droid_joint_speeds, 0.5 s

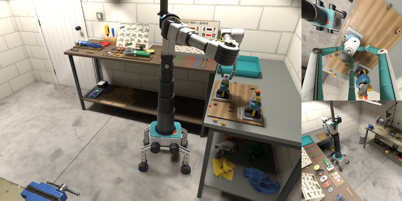R joints 78 48 -87 131 80 -91 99, 439 -129 1018, 0 0 -100, 96 -28 0, 46, tips 0 -34 199, 23 13 198, -23 14 198. Torso joints 477. Base. Camera 22 -1445 1658, -9 83 -54, 100 9 -2

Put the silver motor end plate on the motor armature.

[-0.04, 0.00, -0.03, -0.01, -0.06, 0.03, -0.01, 0.83, 0.000, 0.000, 0.000, 0.000, 0.000, 0.000, 0.000, 0.000, 0.000, 0.000, 0.000, 0.000, 0.000]
